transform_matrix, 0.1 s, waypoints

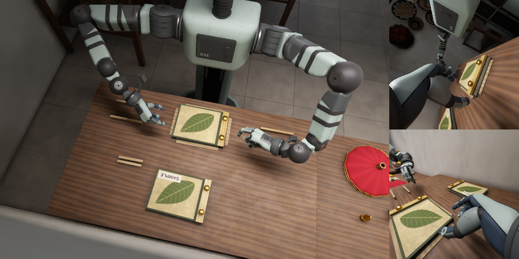R 370 -151 102, -27 73 -63, 93 36 1, 34, tips 12 7 104, 13 71 105, 5 37 62, -9 33 55. L 399 183 103, -2 -52 -85, 43 77 -48, 52, tips 12 -7 105, 20 -71 105, 5 -72 105, -8 -34 55. Base. Camera 802 45 1020, -40 -6 -91, -21 98 2
right matrix: -0.229 0.934 -0.273 0.370 0.583 0.356 0.730 -0.151 0.779 0.008 -0.626 0.102; gripper: 0.034; thumb: 0.012 0.007 0.104; index: 0.013 0.071 0.105; middle: 0.005 0.037 0.062; ring: -0.009 0.033 0.055
left matrix: -0.904 0.428 -0.018 0.399 0.374 0.768 -0.520 0.183 -0.208 -0.476 -0.854 0.103; gripper: 0.052; thumb: 0.012 -0.007 0.105; index: 0.020 -0.071 0.105; middle: 0.005 -0.072 0.105; ring: -0.008 -0.034 0.055
base: 0.000 0.000 0.000

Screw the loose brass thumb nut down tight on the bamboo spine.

right matrix: -0.228 0.933 -0.278 0.370 0.583 0.359 0.729 -0.152 0.780 0.004 -0.626 0.103; gripper: 0.035
left matrix: -0.919 0.393 0.000 0.407 0.294 0.687 -0.664 0.215 -0.261 -0.611 -0.748 0.113; thumb: 0.012 -0.008 0.105; index: 0.020 -0.072 0.106; middle: 0.006 -0.072 0.105
